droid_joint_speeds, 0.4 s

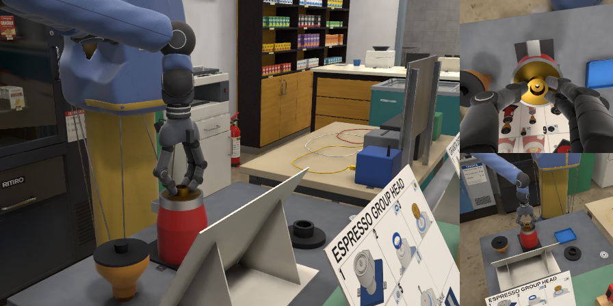R joints 107 51 -120 106 -72 6 53, 727 -370 196, -1 0 -100, -1 100 0, 29, tips 0 -26 176, 15 25 177, -15 25 177. Torso joints 734. Base. Camera 1568 -1037 588, -68 68 -28, 71 71 0

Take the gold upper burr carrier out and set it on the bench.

[0.06, 0.01, 0.04, 0.03, -0.07, 0.05, 0.02, 0.91, 0.000, 0.006, -0.003, 0.000, -0.005, -0.003, 0.000, -0.005, -0.003, 0.000, 0.000, 0.000, 0.000]
